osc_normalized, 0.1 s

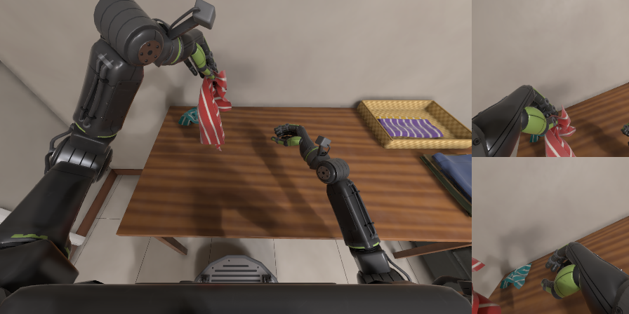R 541 -147 918, 45 83 -34, 89 -42 15, 22, tips 15 28 124, 21 65 125, 4 65 125, -13 66 122, -27 68 109. L 541 63 1143, 33 -36 -88, -94 -1 -34, 0, tips 15 -38 125, 23 -50 126, 4 -49 127, -13 -47 122, -27 -49 109. Base. Head 0 52. Camera 98 0 1354, 62 0 -79, 0 -100 0

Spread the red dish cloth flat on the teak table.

[0.000, 0.000, 0.000, 0.000, 0.000, 0.000, 0.55, 0.000, 0.000, 0.000, 0.000, 0.000, 0.000, 0.000, 0.000, 0.000, 0.000, 0.000, 0.000, 0.000, 0.000, 0.000, 0.000, 0.000, 0.000, 0.000, 0.000, 0.000, 1.00, 0.000, 0.000, 0.000, 0.000, 0.000, 0.000, 0.000, 0.000, 0.000, 0.000, 0.000, 0.000, 0.000, 0.000, 0.000, 0.000, 0.000, 0.000, 0.000, 0.000]
